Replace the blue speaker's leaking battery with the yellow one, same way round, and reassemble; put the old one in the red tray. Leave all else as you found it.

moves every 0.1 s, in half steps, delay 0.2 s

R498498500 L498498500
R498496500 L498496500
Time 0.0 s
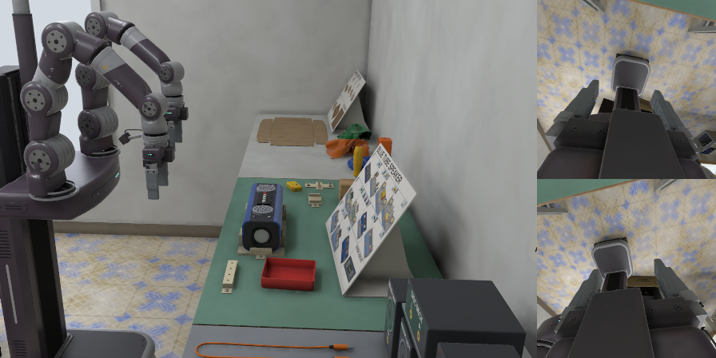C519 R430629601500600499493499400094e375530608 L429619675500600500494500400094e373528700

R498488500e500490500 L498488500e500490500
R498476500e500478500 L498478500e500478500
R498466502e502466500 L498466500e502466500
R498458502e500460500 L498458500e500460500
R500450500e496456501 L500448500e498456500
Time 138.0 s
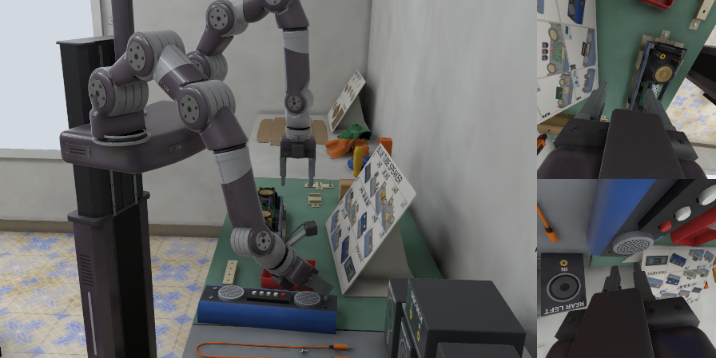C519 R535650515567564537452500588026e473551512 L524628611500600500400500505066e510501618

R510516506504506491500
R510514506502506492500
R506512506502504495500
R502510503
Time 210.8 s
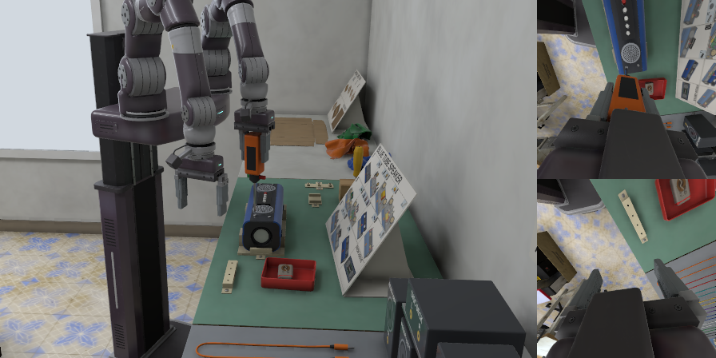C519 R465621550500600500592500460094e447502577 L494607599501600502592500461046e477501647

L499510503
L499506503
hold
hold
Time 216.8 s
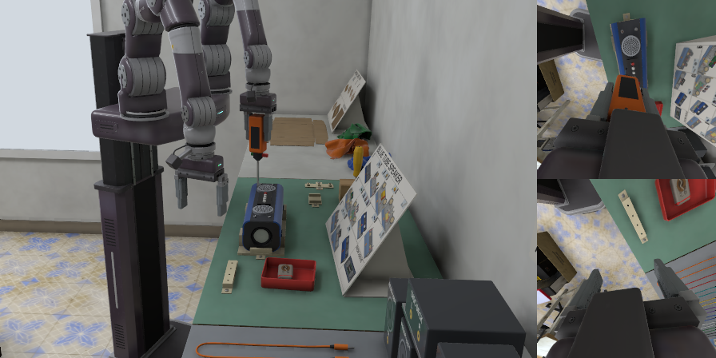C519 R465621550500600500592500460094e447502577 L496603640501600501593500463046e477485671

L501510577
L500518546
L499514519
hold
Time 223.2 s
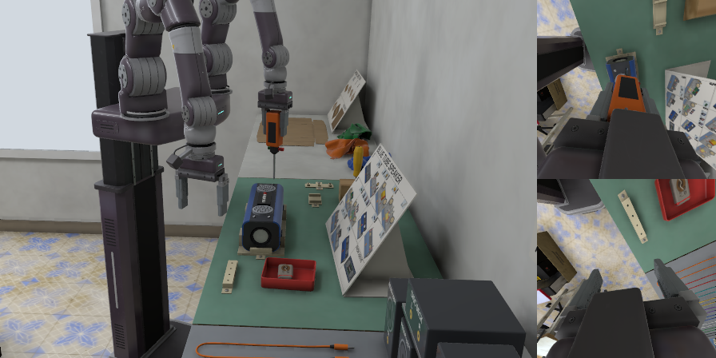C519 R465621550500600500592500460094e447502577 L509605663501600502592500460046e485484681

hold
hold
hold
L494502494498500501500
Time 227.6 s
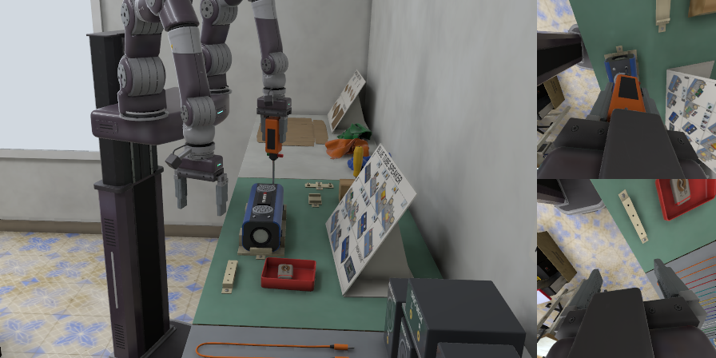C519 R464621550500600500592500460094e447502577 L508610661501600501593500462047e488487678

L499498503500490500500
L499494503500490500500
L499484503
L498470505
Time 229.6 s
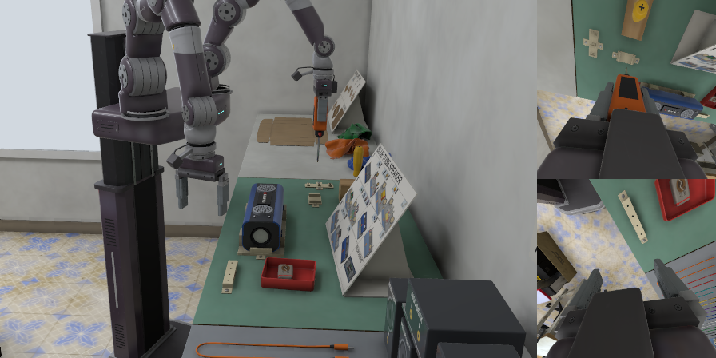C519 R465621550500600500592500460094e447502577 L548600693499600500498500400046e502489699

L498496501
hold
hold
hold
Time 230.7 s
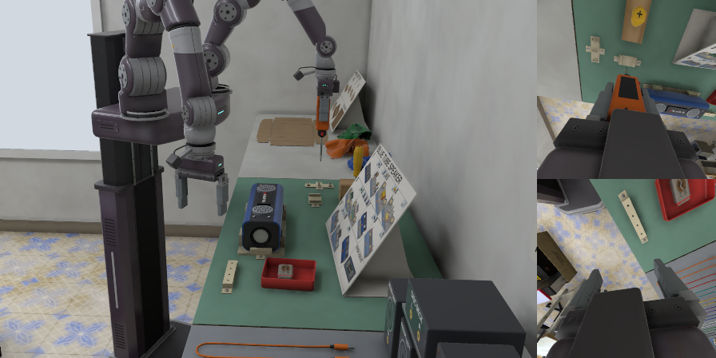C519 R465621550500600500592500460094e447502577 L549600694500600500494500400046e504489699

L506500494501500502500 B542493500
B551492500
B554492500
B550492500
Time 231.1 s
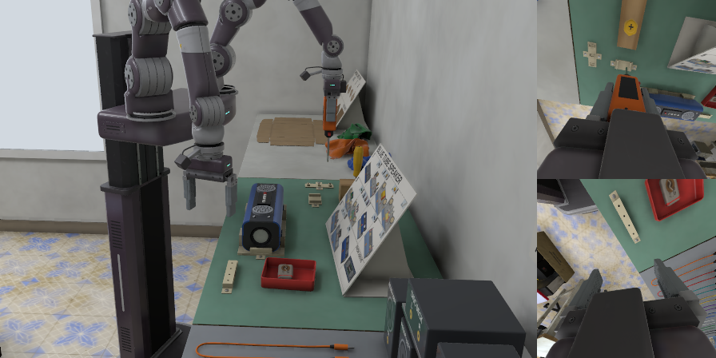C519 R472620545500600500592499460094e456502571 L557600689501600500494500400046e513490693

B541493501
B528495501
B513498500
L492494507
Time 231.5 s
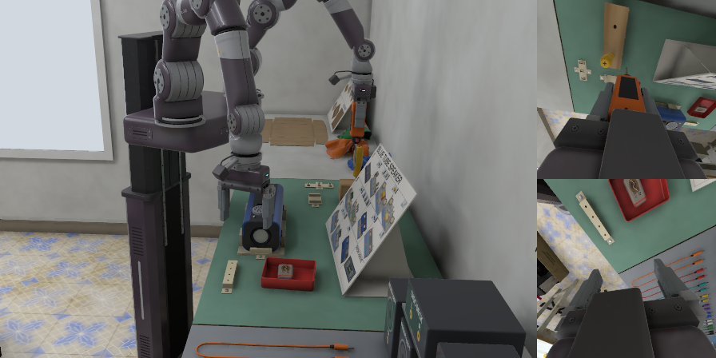C519 R491621534499600500592501460094e473502560 L575601677499600501494501400046e530489682

hold
hold
hold
hold
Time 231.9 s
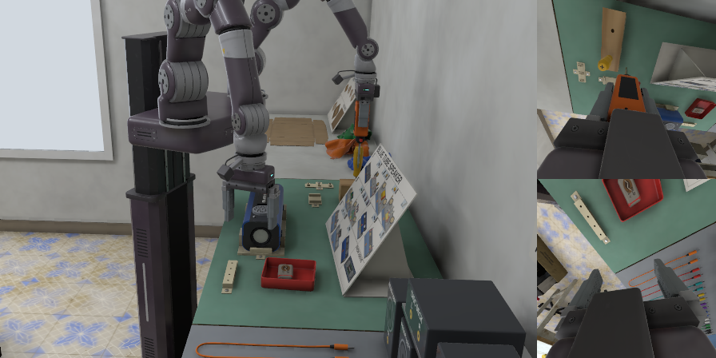C519 R493620532500600500592500460094e476501558 L577600676500600500494500400046e532489681

hold
hold
hold
hold
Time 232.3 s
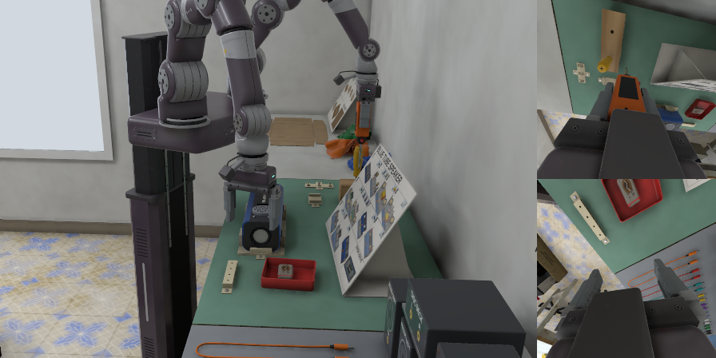C519 R494621531500600500592500460094e477502558 L579600675500600500494500400046e533490681

hold
L520498503
L540498506
L563498511
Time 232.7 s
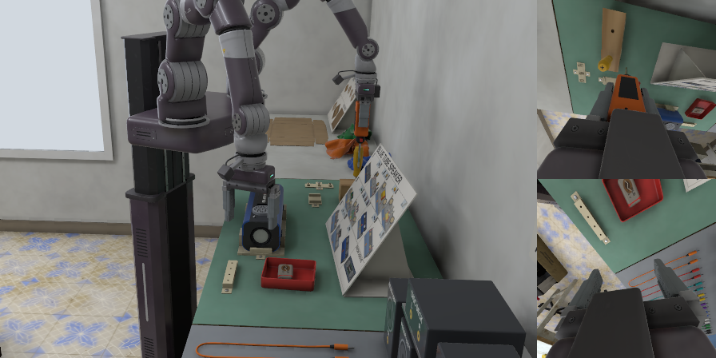C519 R494621532500600500592500460094e476502558 L578600676500600500494500400046e533489681

L578500517
L578516530
L565534544
L549544551
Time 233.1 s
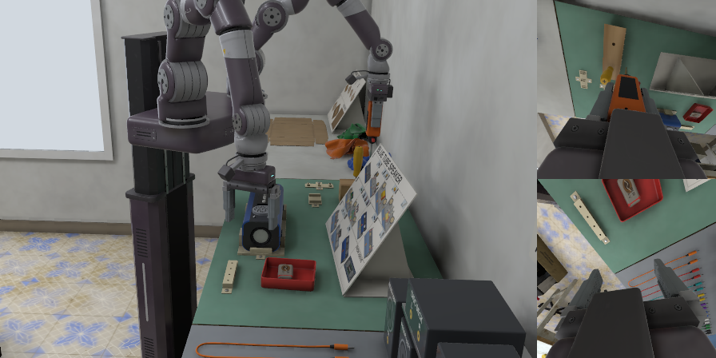C519 R494621532500600500592500460094e476502558 L590601677499600500494500400046e540495682

L535544551
L520538537
L508530518
L500516504
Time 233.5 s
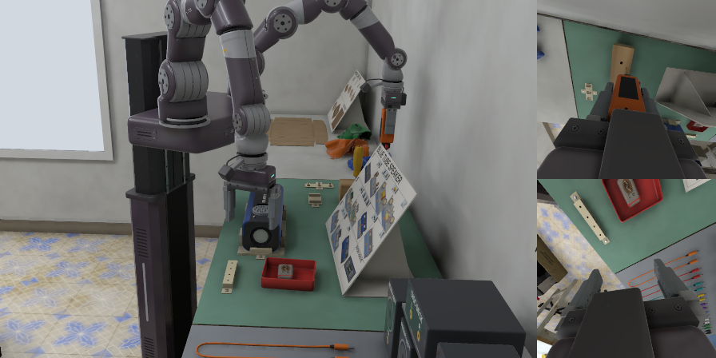C519 R494621532500600500592500460094e476502558 L602609687499600500494500400046e550505687

hold
hold
hold
hold
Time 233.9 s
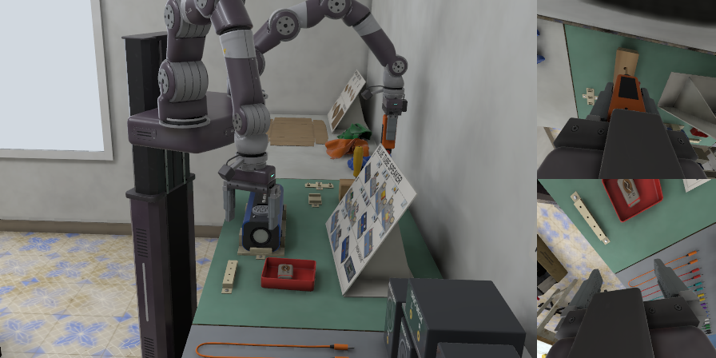C519 R494621532500600500592500460094e476502558 L603614689500600500494500400046e552508688

hold
L489500504499500498500
L481504506
L482512505499500498500
L489518504
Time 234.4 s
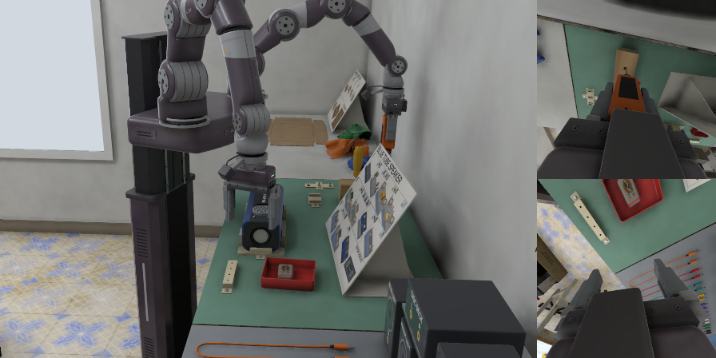C519 R494621532500600500592500460094e476502558 L603614689500600500494500400046e552508688

L492524502
L498526501
L500536500
L498546501
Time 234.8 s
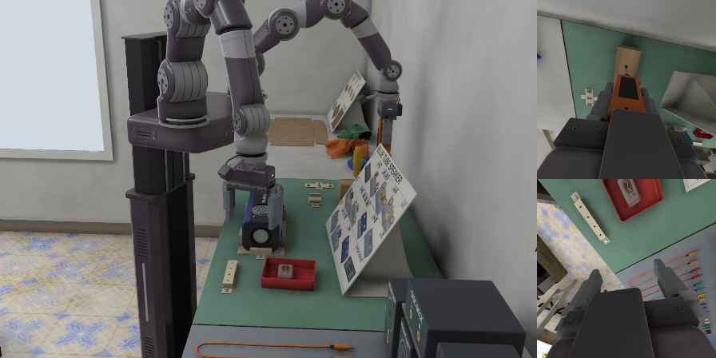C519 R494621532500600500592500460094e476502558 L600619690501600500494500400046e552509689

L496564500
L498548501
L498532501
L498520501
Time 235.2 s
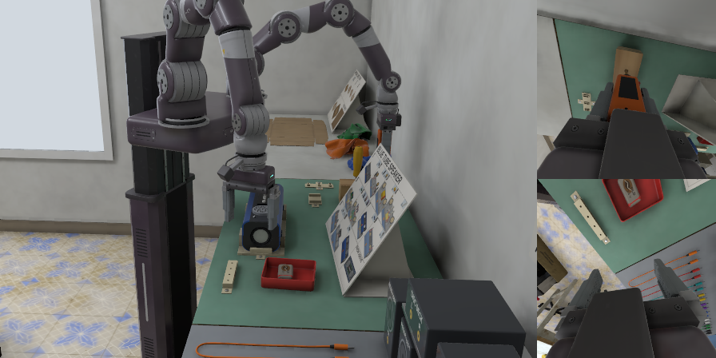C519 R494621532500600500592500460094e476502558 L600628690501600500494500400046e556516689

L496508500
hold
hold
hold
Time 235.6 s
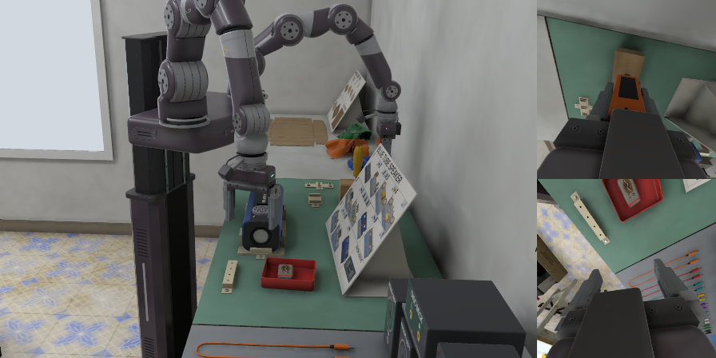C519 R494621532500600500592500460094e476502558 L600634690501600500494500400046e558520689

hold
hold
L497494499
hold
hold
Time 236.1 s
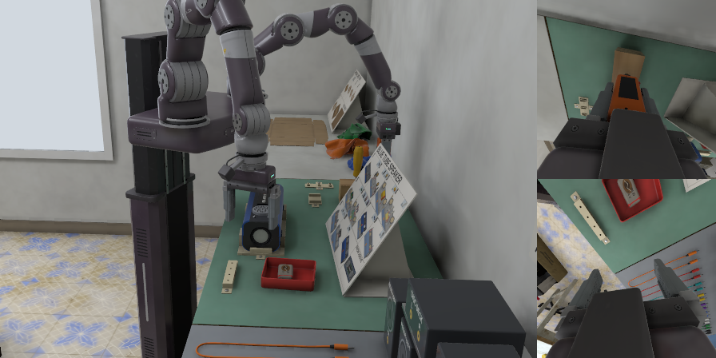C519 R494621532500600500592500460094e476502558 L600634690501600500494500400046e558520689

hold
L497498499500500500532
hold
hold
hold
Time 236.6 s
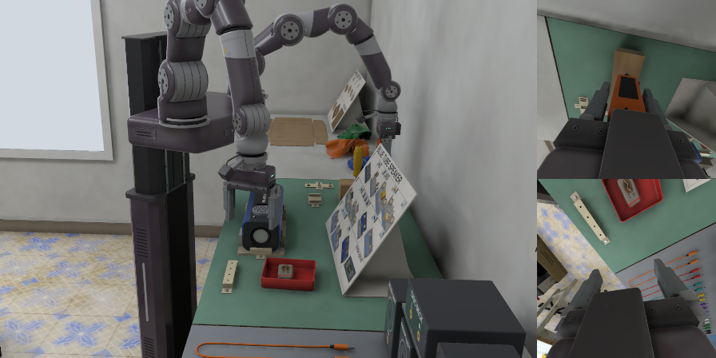C519 R494621532500600500592500460094e476502558 L600634690501600500494500400073e558520689

L498486501
L498464501
L498436501
L496412500
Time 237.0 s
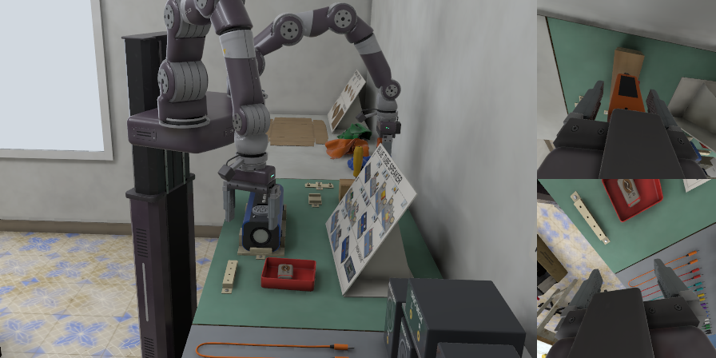C519 R494621532500600500592500460094e476502558 L600632690501600500494500400078e557519689

L488398500
L477396499
L453414498
L427444497
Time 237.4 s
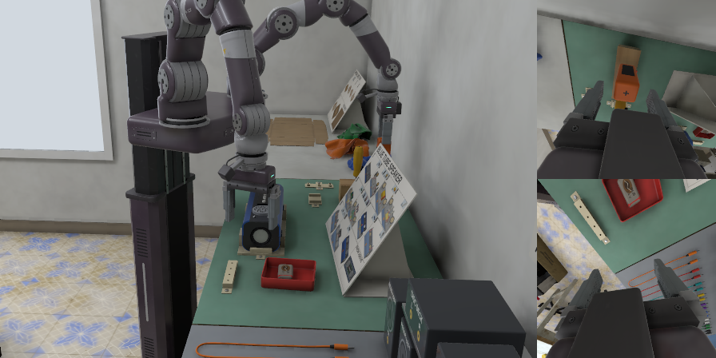C519 R494621532500600500592500460094e476502558 L600617690501600500494500400078e551508688

L420468496
L435480497
L461488499
L482496501
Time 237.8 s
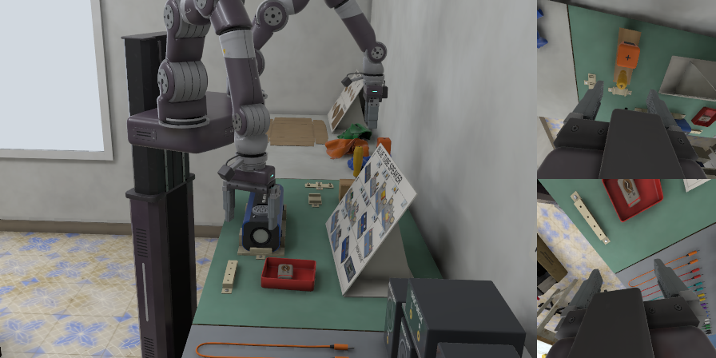C519 R494621532500600500592500460094e476502558 L586603689502600500494500400078e539495688

hold
hold
hold
hold
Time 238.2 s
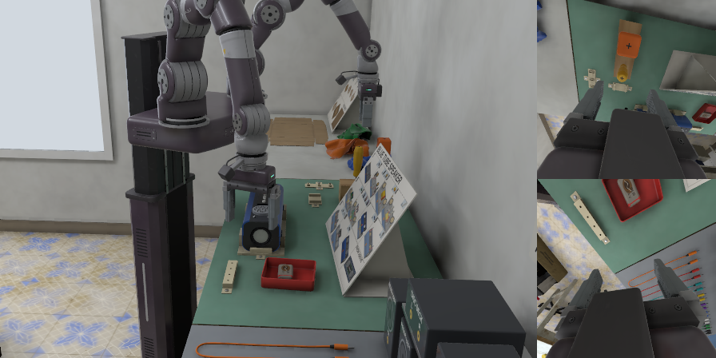C519 R494621532500600500592500460094e476502558 L583602689501600500494500400078e536492688

hold
hold
hold
hold
